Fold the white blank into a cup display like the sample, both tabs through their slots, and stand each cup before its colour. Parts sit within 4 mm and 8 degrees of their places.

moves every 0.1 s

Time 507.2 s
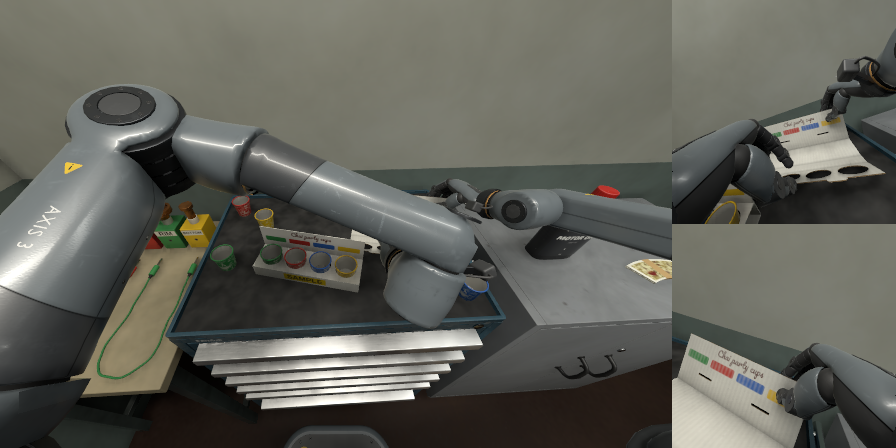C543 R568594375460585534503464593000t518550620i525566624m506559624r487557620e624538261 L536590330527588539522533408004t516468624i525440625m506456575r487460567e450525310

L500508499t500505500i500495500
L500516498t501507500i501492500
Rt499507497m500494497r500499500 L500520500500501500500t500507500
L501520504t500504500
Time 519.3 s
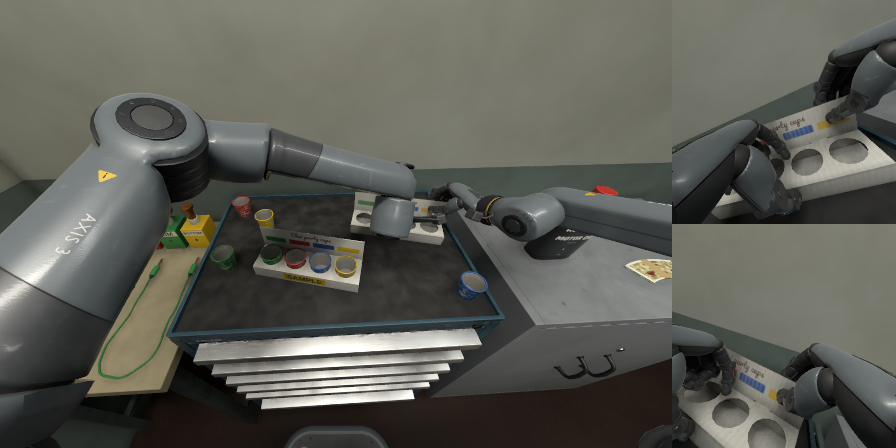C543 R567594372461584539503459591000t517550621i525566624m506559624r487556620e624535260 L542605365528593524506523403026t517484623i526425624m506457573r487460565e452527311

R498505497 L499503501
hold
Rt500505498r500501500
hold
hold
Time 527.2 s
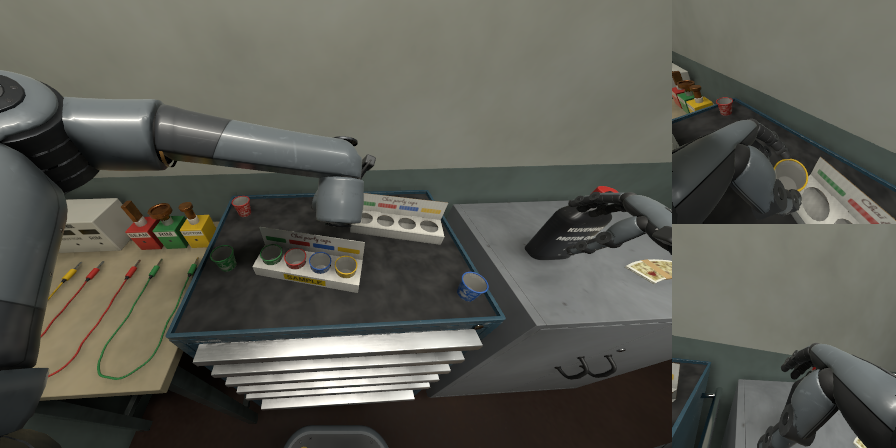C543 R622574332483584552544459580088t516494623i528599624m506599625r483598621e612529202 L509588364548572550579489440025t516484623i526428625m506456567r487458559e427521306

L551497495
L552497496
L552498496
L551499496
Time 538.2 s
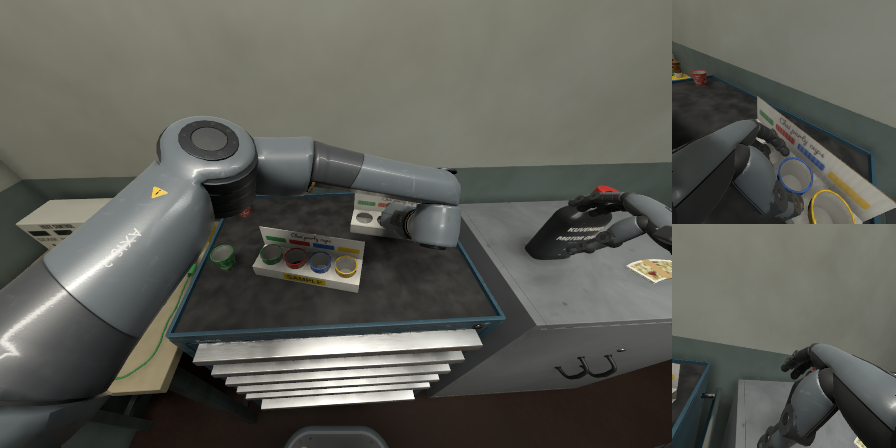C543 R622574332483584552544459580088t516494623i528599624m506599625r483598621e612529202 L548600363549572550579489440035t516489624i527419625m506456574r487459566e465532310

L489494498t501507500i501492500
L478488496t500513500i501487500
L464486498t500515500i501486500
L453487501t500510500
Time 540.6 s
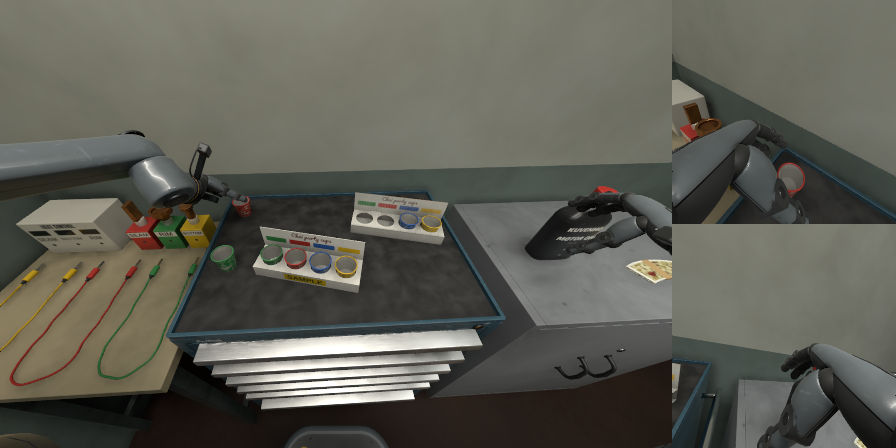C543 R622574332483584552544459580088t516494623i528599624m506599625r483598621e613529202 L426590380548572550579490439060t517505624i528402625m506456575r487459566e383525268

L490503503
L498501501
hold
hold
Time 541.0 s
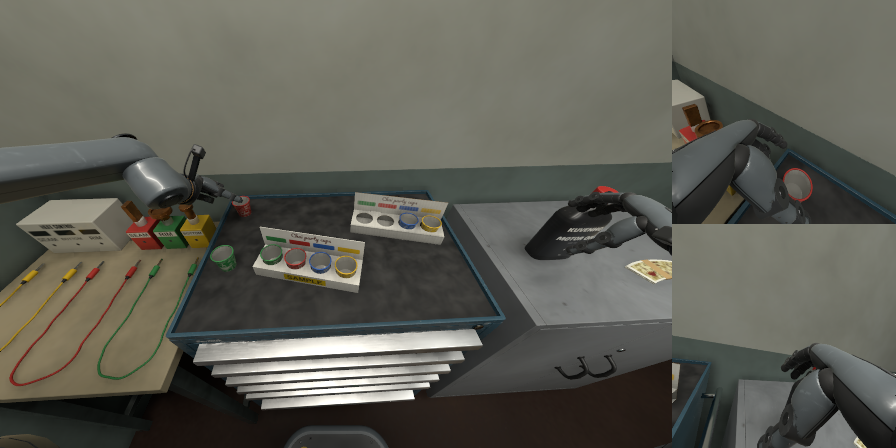C543 R622574332483584552544459580088t516494623i528599624m506599625r483598621e612529202 L424590381548572550579490439060t517505624i528402625m506456575r487459566e382525267

L503511505t500498500i500503500e505498510
L506522510t500492500i499508500
L508524511t500489500i499512500
L507521509t500490500i499511500
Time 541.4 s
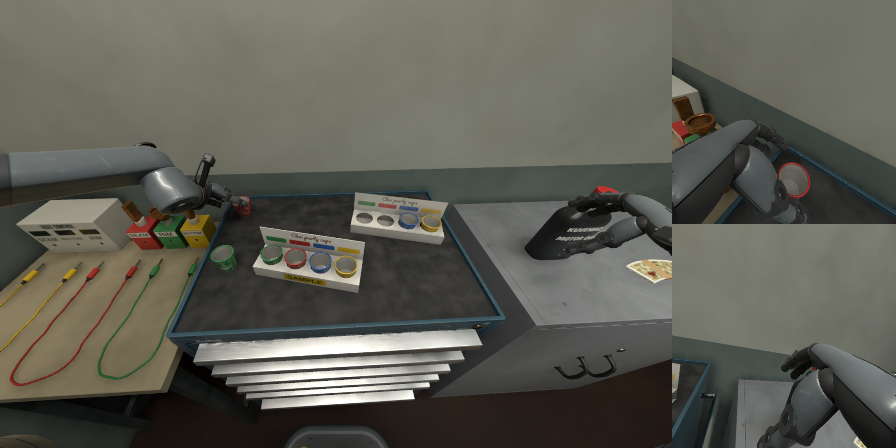C543 R622574332483584552544459580088t516494623i528599624m506599625r483598621e612529202 L426598384548572550579490439049t517498624i528410625m506456575r487459566e385526273

L504514505t500490500i499511500
L502507501t500490500i499511500
Lt500490500i499510500
L499500500t500491500i500505500
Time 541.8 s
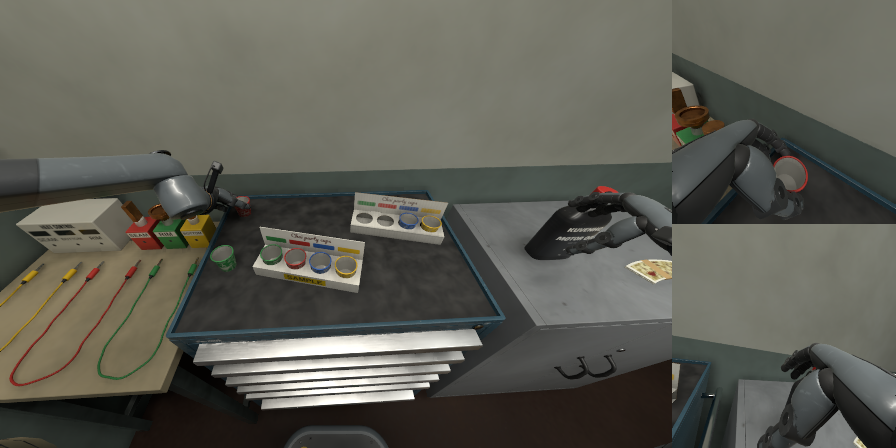C543 R622574332483584552544459580088t516494623i528599624m506599625r483598621e613529202 L427602385548572550579490439030t517487624i526424625m506456575r487459566e386527276

R500500501 Lt500502500
R500500500 L500500500t501500500i500505499m500500498r500500499
L501500500m500500497r500500497
Lt500495499i499507499
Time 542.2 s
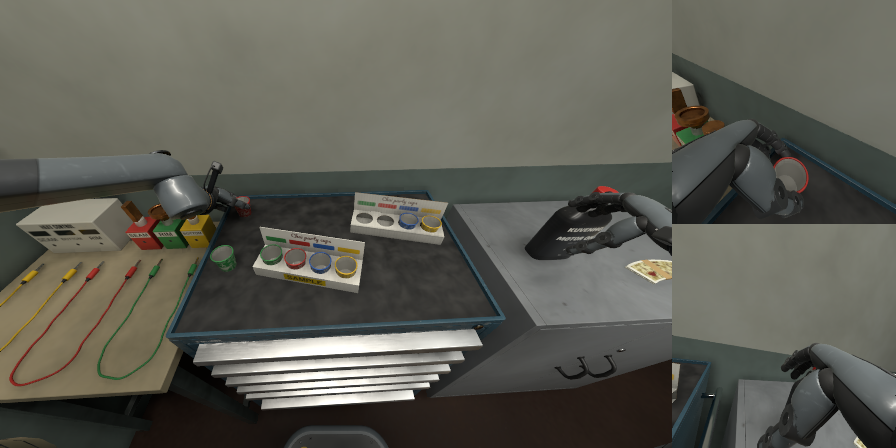C543 R622574332483584552544459580088t516494623i528599624m506599625r483598621e612529202 L427602385548572550579490439030t517487624i526426625m506456573r487459565e386527276

L501498500t500494499m500500497r500500497
L506492499t500494499m500500497r500500497
L514485497m500500497
L528482494m500500497r500499498
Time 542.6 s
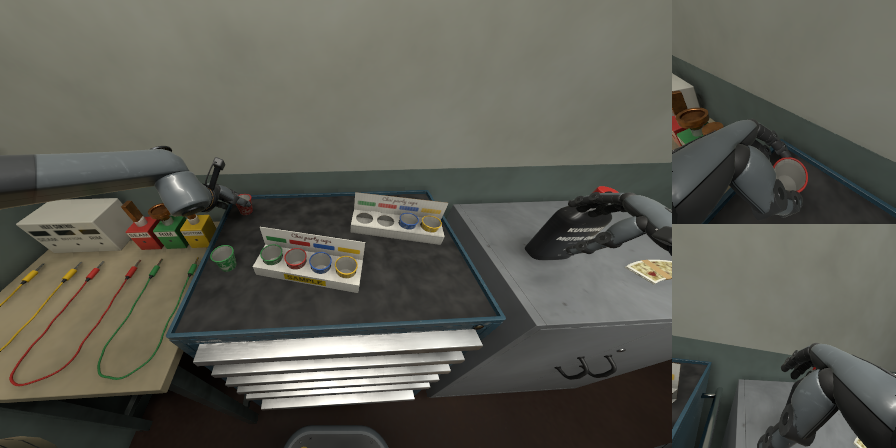C543 R622574332483584552544459580088t516494623i528599624m506599625r483598621e613529202 L430598385548572550579490439028t516486623i526427625m506456570r487459561e386526276

L540484492
L548486491e513491514
L552489491e516491518
L553490491e519492521
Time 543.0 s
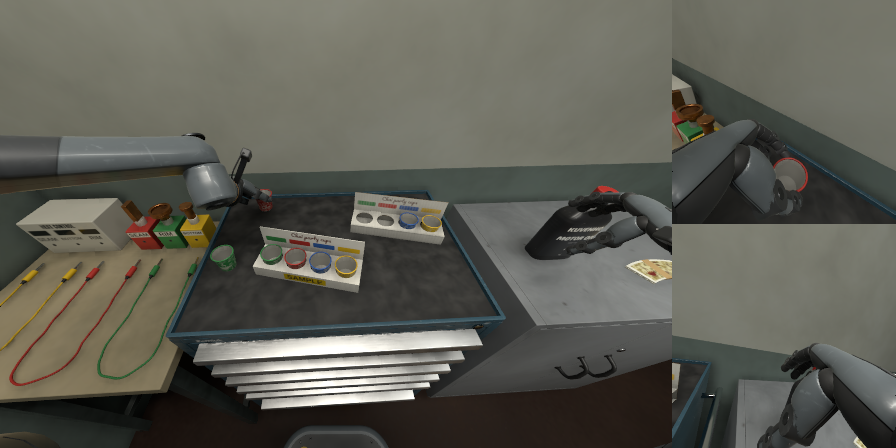C543 R622574332483584552544459580088t516494623i528599624m506599625r483598621e612529202 L449592381548572550579490439027t516485623i526428625m506456568r487458560e391523282

L552492490t501495500i500506499m500500499r500500499e522492522
L552494489
L553494490
L553495490
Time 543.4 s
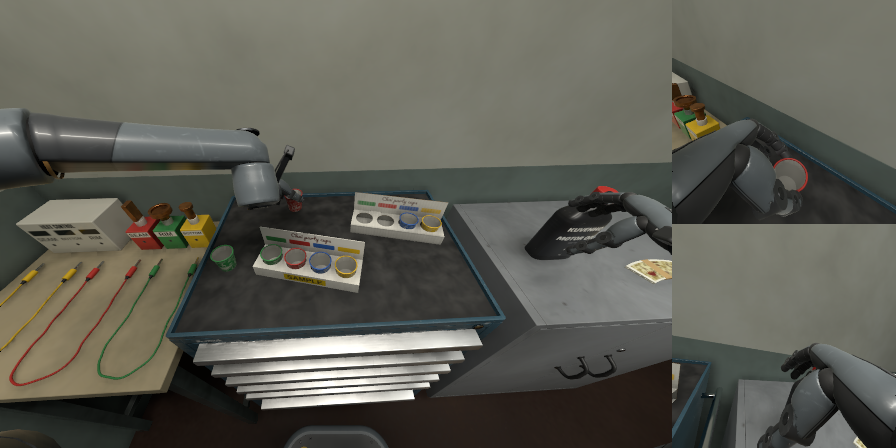C543 R622574332483584552544459580088t516494623i528599624m506599625r483598621e612529202 L472589377548572550579490439026t516485623i526428625m506456567r487458559e402520292

L553496490
L553497490e538497523
L553497490e541497521
R500500500 L554497490e542499519
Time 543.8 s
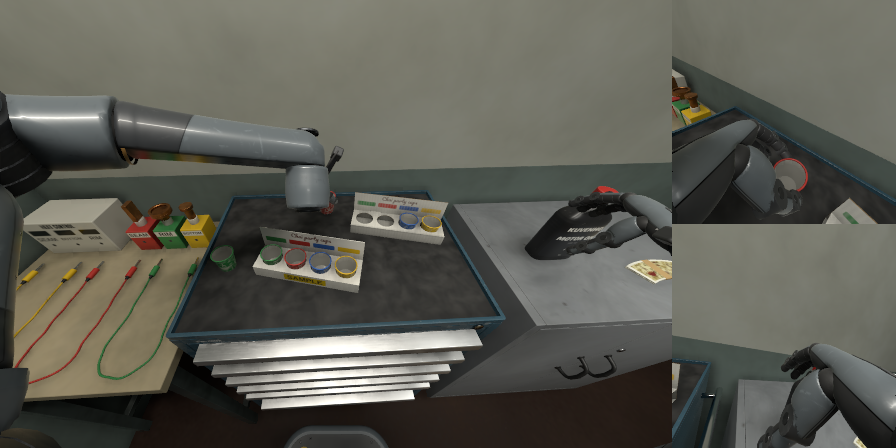C543 R622574332483584552545459580088t516494623i528599624m506599625r483598621e612529202 L495588372548572550579490439026t517485624i526429625m506456567r487458559e418519302

L553498490e543501516
L553499491e544503514
L552501491e545504511
L549503492
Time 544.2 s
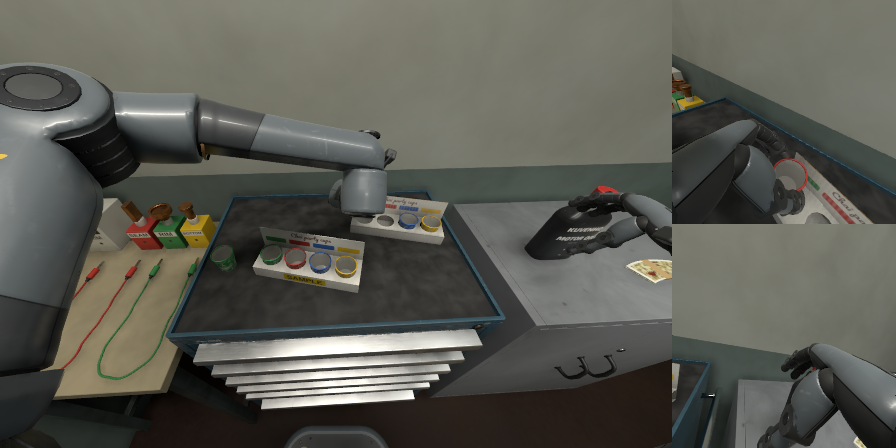C543 R622574332483584552545459580088t516494623i528599624m506599625r483598621e612529202 L518588368548572550579489440026t517485624i526429625m506456567r487458559e437520308

L544503493
L532504496
L520506498
L509504499
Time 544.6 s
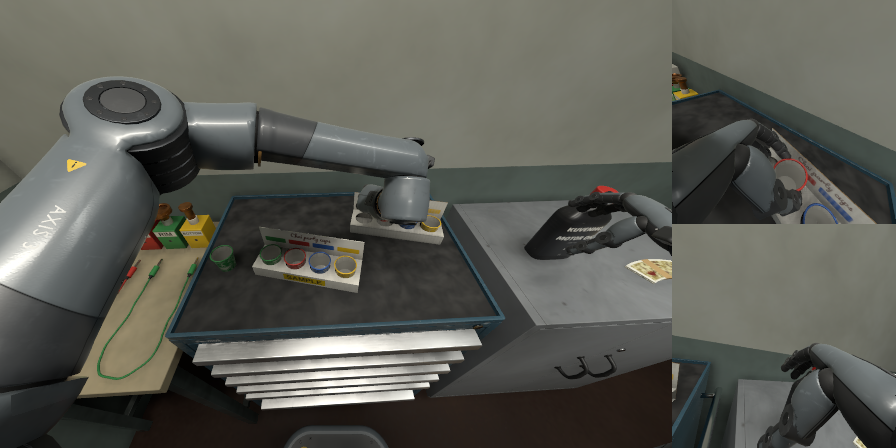C543 R621574332483584552545459580088t516494623i528599624m506599625r483598621e612529202 L533590366548572550579490440026t517485624i526429625m506456567r487458559e450524310

hold
hold
hold
L500500500
Lt501494500
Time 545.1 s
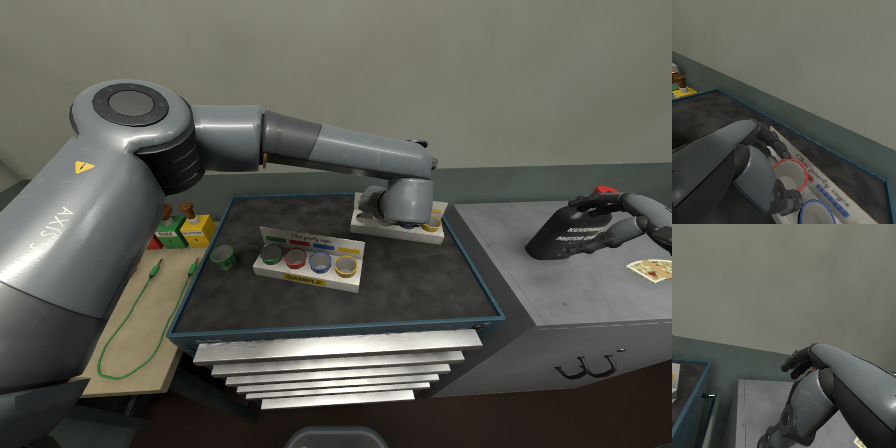C543 R622574332483584552544459580088t516494623i528599624m506599625r483598621e612529202 L534590366548572550579489439026t517484624i526429625m506456567r487458559e451524310

L500501502
L499503505
L498506505
L499511503
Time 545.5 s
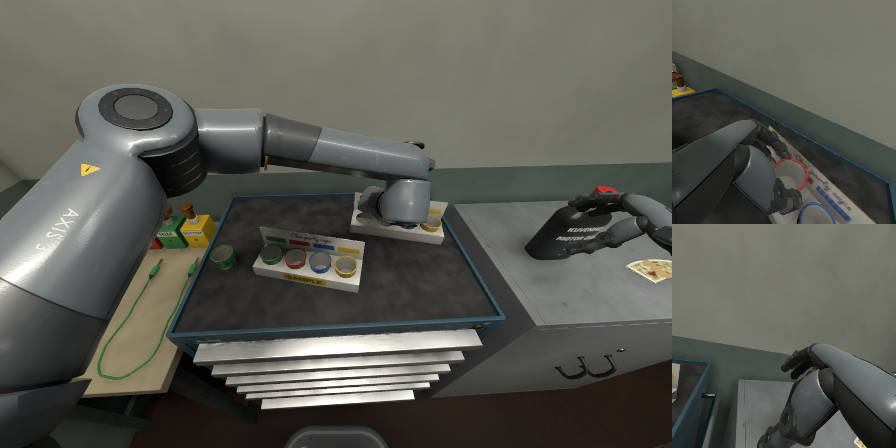C543 R622574332483584552544459580088t516494623i528599624m506599625r483598621e612529202 L534592368548572550579489439025t517484624i526429625m506456567r487458559e451525310

L499515501t500496499
L500517500
L500515500
L500512500
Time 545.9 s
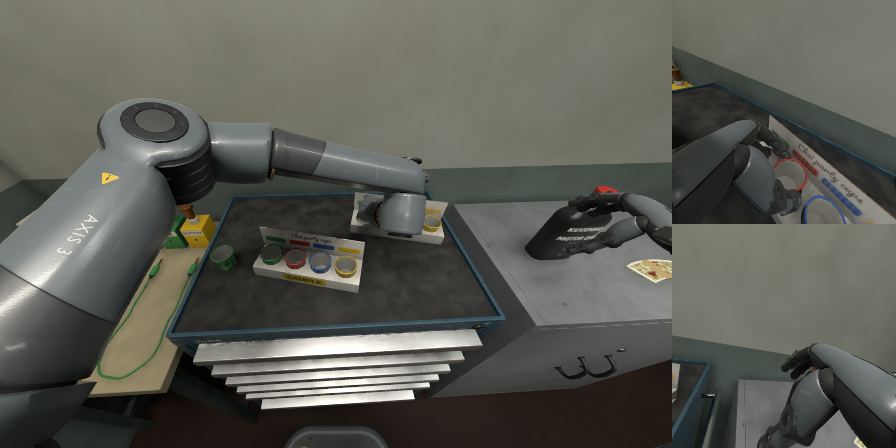C543 R622574332483584552544459580088t516494623i528599624m506599625r483598621e612529202 L534599368548572550579489439025t516484623i526429625m506456567r487458559e453528311

L499507500
L499503500
hold
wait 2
L501502500t501497500i500503500
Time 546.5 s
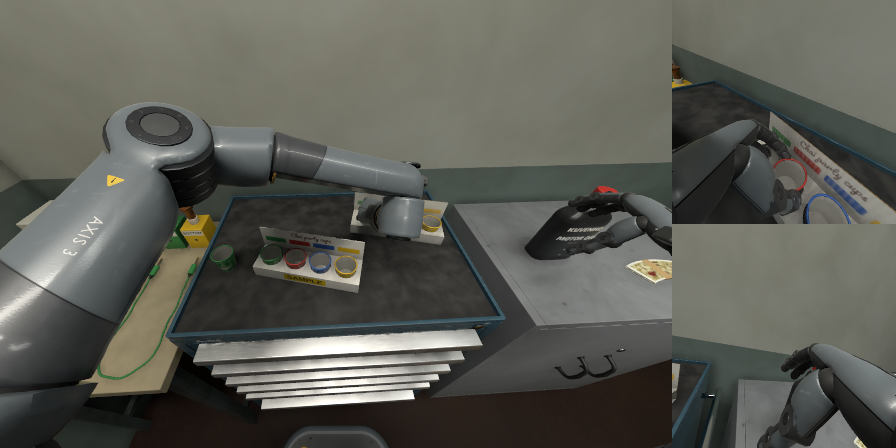C543 R622574332483584552544459580088t516494623i528599624m506599625r483598621e612529202 L534600368548572550579489439025t516484623i526429625m506456567r487458559e453529311

L502503500t500499500i500501500
Lt500501500i500499500
L500501500t500502500i500498500
Lt500503500i500498500
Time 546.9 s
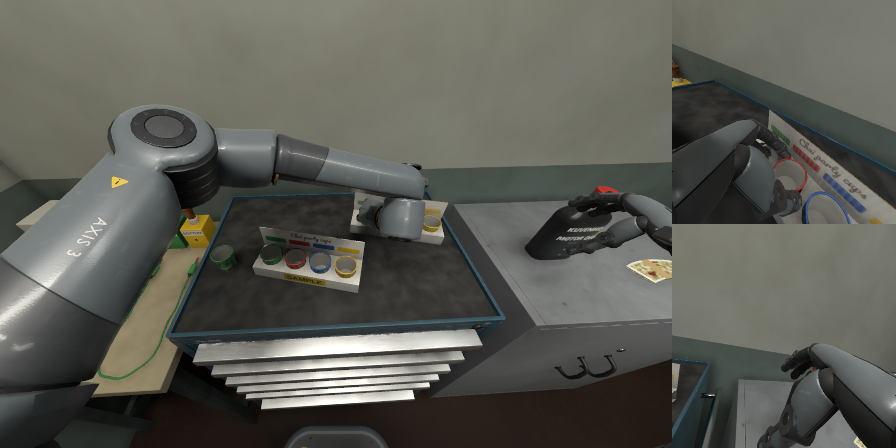C543 R622574332483584552544459580088t516494623i528599624m506599625r483598621e612529202 L534601368548572550579489439027t516485623i526427625m506456567r487458559e453530311

L499500499t500503500i500497500
L496498496t501505500i501493500m500500503r500501503
L494496494i501493500m500500505r500501505
L495497495t501501500m500500506r500501505
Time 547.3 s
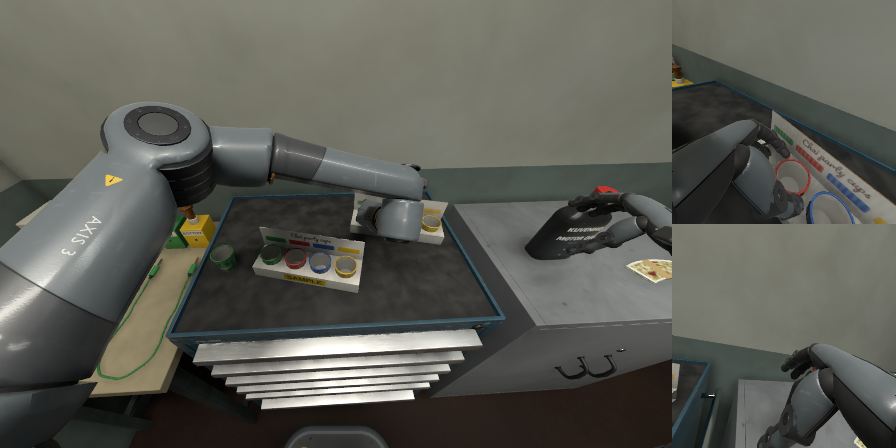C543 R622574332483584552544459580088t516494623i528599624m506599625r483598621e612529202 L533600367548572550579489439035t517490623i526421625m506456569r487459562e452529311

Lm500500505r500500504
L500500500i500499500r500500503
Lm500500502
hold
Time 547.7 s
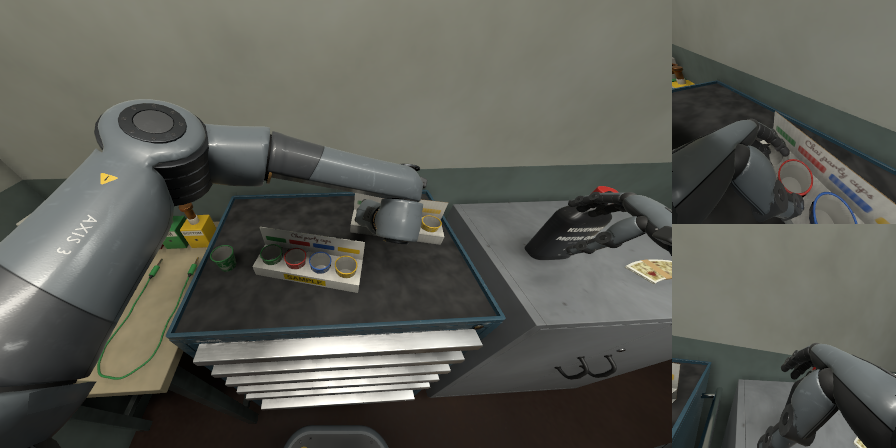C543 R622574332483584552544459580088t516494623i528599624m506599625r483598621e612529202 L532600366548572550579489439035t517489623i527419625m506456574r487459566e452528311

hold
L493491495t500505500i501494500
L486482489t500511500i501489500
L476476484t500516500i502484500
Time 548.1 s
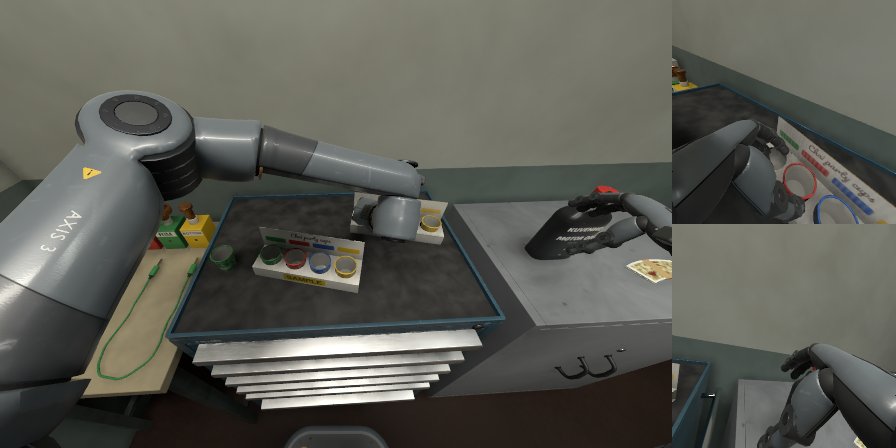C543 R621574332483584552545459580088t516494623i528599624m506599625r483598621e612529202 L529596364548572550579489439042t517493623i527413625m506456575r487459567e448525310

L467475481i501489500
L461477480500502500500
L457480480500503500500
L454483482499503500500
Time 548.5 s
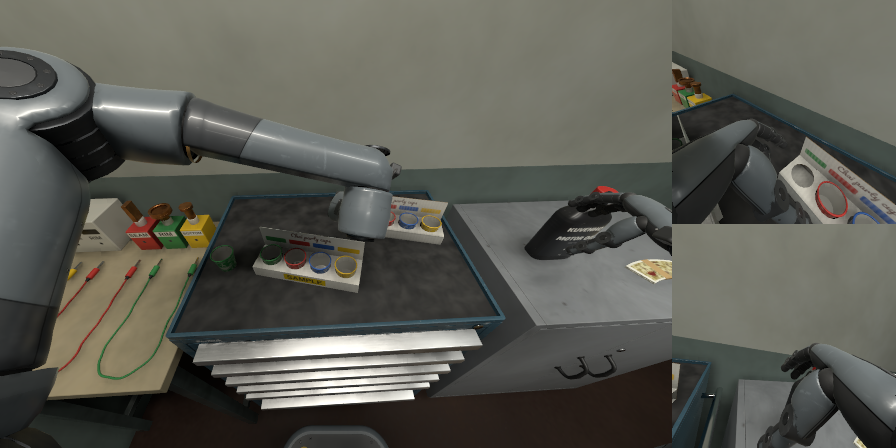C543 R622574332483584552544459580088t516494623i528599624m506599625r483598621e612529202 L514587356550571549577490437060t517506623i528403625m506456575r487459567e430516305

L453486483499504500500
L452489483499504500500
L452491483500504500500
L451493484500504500500e448498458
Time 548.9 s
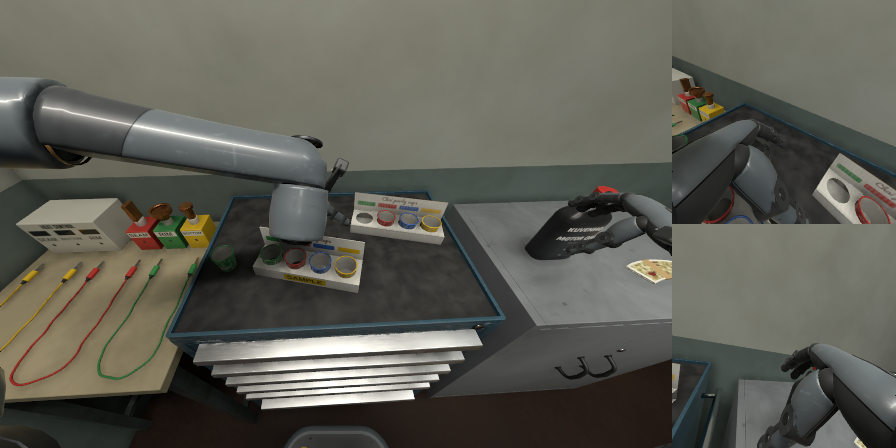C543 R622574332483584552544459580088t516494623i528599624m506599625r483598621e612529202 L493581348553571546573489433060t517506623i528403625m506456575r487459567e407513292

L450495485499504500500e449502451
L450496486499504500500e452509446
L450498486500504500500e456515440
L450500486500504500500
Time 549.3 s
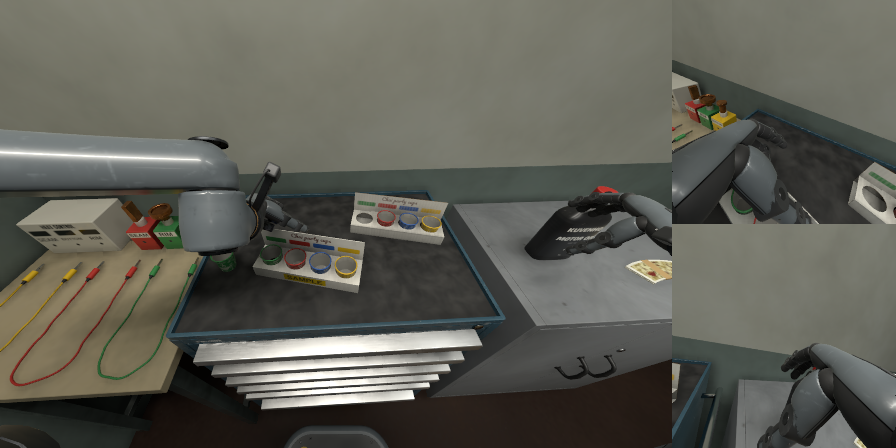C543 R622574332483584552544459580088t516494623i528599624m506599625r483598621e613530202 L472580342555572542569489428060t517506623i528403625m506456575r487459567e386517269

L450500487500504500500
L449502488500504500500
L449504488500504500500
L450506488500504500500
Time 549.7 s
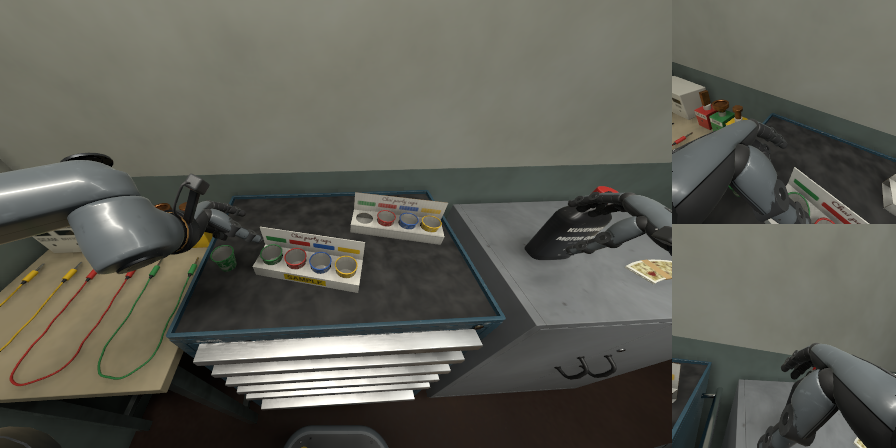C543 R622574332483584552544459580088t516494623i528599624m506599625r483598621e613529202 L450581336558572539564489424060t517506623i528403625m506456575r487459567e377528237

L450508489500503500500e505523439
L454512491500503500500e508518451
L461515493500503500500
L474517497
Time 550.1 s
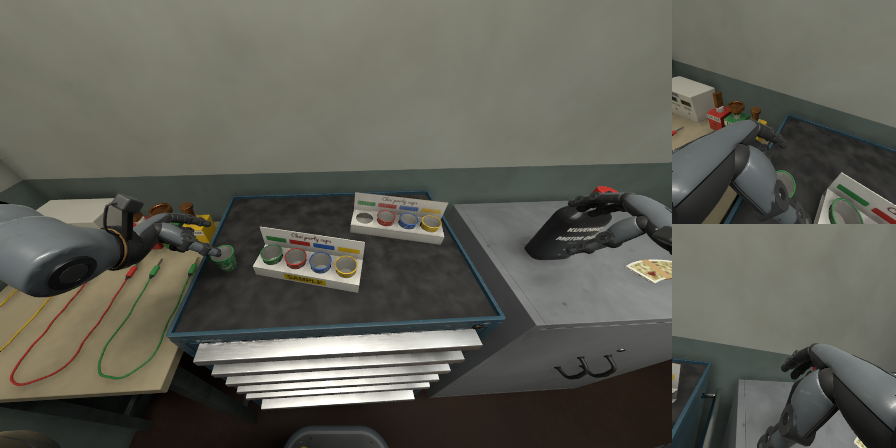C543 R622574332483584552544459580088t516494623i528599624m506599625r483598621e613529202 L431586332560571536561489421060t517506623i528403625m506456575r487459567e379536216

L487516500
L496510501
hold
L500500499500500501500
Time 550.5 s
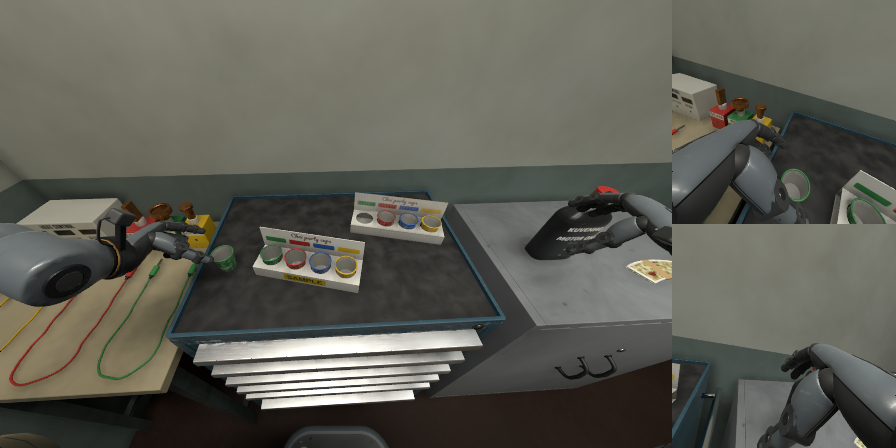C543 R622574332483584552544459580088t516494623i528599624m506599625r483598621e612529202 L427590332560571536561489421060t517506623i528403625m506456575r487459567e380535215

hold
L500502501t500496500i500503500
L504513505t500490500i499508500
L507523508t500487500i499512500
